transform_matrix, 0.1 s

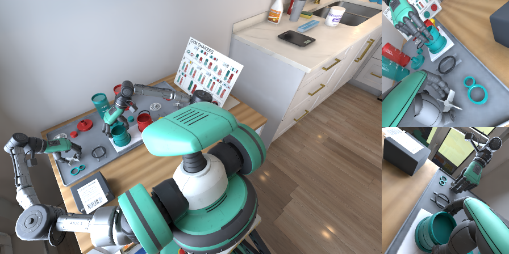R 569 115 86, 0 -1 -100, 9 100 -1, 65, tips 15 7 125, 24 87 126, 6 87 125, -10 43 56, -22 41 51. L 605 346 26, 0 -1 -100, -1 100 -1, 33, tips 15 -23 124, 24 -71 126, 6 -71 125, -10 -40 66, -22 -39 59. Base. Camera -116 193 786, 53 -39 -75, -61 -79 -2
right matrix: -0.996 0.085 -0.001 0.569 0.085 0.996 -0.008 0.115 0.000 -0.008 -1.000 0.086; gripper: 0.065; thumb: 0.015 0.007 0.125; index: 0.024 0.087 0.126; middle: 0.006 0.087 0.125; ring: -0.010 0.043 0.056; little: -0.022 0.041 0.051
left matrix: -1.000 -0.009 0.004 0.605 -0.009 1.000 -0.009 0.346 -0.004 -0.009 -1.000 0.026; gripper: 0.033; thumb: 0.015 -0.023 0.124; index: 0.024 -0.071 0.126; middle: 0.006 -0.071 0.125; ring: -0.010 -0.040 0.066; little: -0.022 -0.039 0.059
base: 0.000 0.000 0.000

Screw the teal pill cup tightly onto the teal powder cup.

right matrix: -0.994 0.107 -0.001 0.569 0.107 0.994 -0.008 0.115 0.000 -0.008 -1.000 0.081; gripper: 0.050; thumb: 0.017 0.041 0.119; index: 0.023 0.070 0.125; middle: 0.006 0.070 0.122; little: -0.021 0.041 0.052
left thumb: 0.015 -0.023 0.125; middle: 0.006 -0.071 0.126; little: -0.021 -0.039 0.059
